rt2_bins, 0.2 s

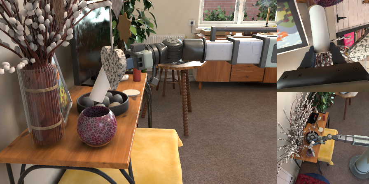R 872 149 218, 86 49 -13, -49 87 0, 43. Camera 723 825 377, 9 -94 -34, -100 -9 -1

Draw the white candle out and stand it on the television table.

0 143 120 123 124 137 104 174
